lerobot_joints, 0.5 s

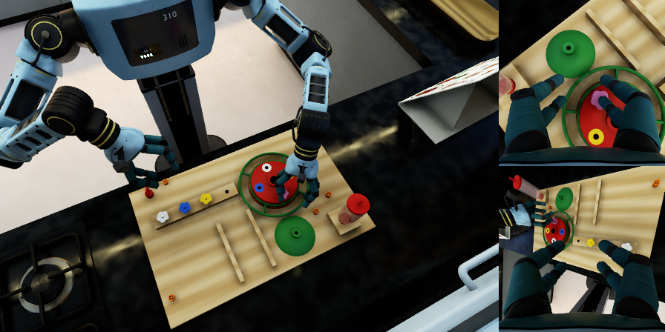R joints 49 49 -31 129 -103 90 -30, 442 -118 253, 36 47 -81, 13 -88 -45, 46, tips 19 -31 131, 19 31 131, -19 31 131, -19 -31 131. L joints 41 42 -42 97 -122 71 -94, 575 177 81, 41 -32 -85, -64 -77 -2, 50, tips 19 33 131, 19 -33 131, -19 -33 131, -19 34 130. Torso joints 795. Base. Camera 805 -77 880, -41 20 -89, 42 91 1
{"right_j1.pos": 49.5, "right_j2.pos": 49.2, "right_j3.pos": -31.0, "right_j4.pos": 129.1, "right_j5.pos": -102.7, "right_j6.pos": 89.7, "right_j7.pos": -30.2, "right_grip.pos": 41, "right_thumb_x.pos": 18.6, "right_thumb_y.pos": -31.4, "right_thumb_z.pos": 131.1, "right_index_x.pos": 18.6, "right_index_y.pos": 31.0, "right_index_z.pos": 130.9, "right_middle_x.pos": -18.6, "right_middle_y.pos": 31.4, "right_middle_z.pos": 131.3, "right_ring_x.pos": -18.6, "right_ring_y.pos": -31.1, "right_ring_z.pos": 130.9, "left_j1.pos": 41.4, "left_j2.pos": 42.4, "left_j3.pos": -42.0, "left_j4.pos": 97.3, "left_j5.pos": -121.8, "left_j6.pos": 71.2, "left_j7.pos": -93.8, "left_grip.pos": 45, "left_thumb_x.pos": 18.6, "left_thumb_y.pos": 33.2, "left_thumb_z.pos": 130.8, "left_index_x.pos": 18.6, "left_index_y.pos": -32.8, "left_index_z.pos": 131.0, "left_middle_x.pos": -18.6, "left_middle_y.pos": -32.7, "left_middle_z.pos": 130.8, "left_ring_x.pos": -18.6, "left_ring_y.pos": 34.0, "left_ring_z.pos": 130.3, "t1.pos": 794.9, "forward.pos": 0.0, "left.pos": 0.0, "turn_left.pos": 0.0}

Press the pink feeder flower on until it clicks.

{"right_j1.pos": 46.7, "right_j2.pos": 56.2, "right_j3.pos": -23.0, "right_j4.pos": 134.3, "right_j5.pos": -94.8, "right_j6.pos": 90.3, "right_j7.pos": -29.8, "right_grip.pos": 42, "right_thumb_x.pos": 18.6, "right_thumb_y.pos": -31.6, "right_thumb_z.pos": 131.1, "right_index_x.pos": 18.6, "right_index_y.pos": 31.4, "right_index_z.pos": 130.9, "right_middle_x.pos": -18.6, "right_middle_y.pos": 31.7, "right_middle_z.pos": 131.4, "right_ring_x.pos": -18.6, "right_ring_y.pos": -31.4, "right_ring_z.pos": 130.9, "left_j1.pos": 43.0, "left_j2.pos": 38.4, "left_j3.pos": -46.2, "left_j4.pos": 105.1, "left_j5.pos": -125.7, "left_j6.pos": 75.8, "left_j7.pos": -87.0, "left_grip.pos": 42, "left_thumb_x.pos": 18.6, "left_thumb_y.pos": 32.0, "left_thumb_z.pos": 130.7, "left_index_x.pos": 18.6, "left_index_y.pos": -31.6, "left_index_z.pos": 130.8, "left_middle_x.pos": -18.6, "left_middle_y.pos": -31.5, "left_middle_z.pos": 130.6, "left_ring_x.pos": -18.6, "left_ring_y.pos": 31.2, "left_ring_z.pos": 130.9, "t1.pos": 794.6, "forward.pos": -0.1, "left.pos": 0.0, "turn_left.pos": 0.0}
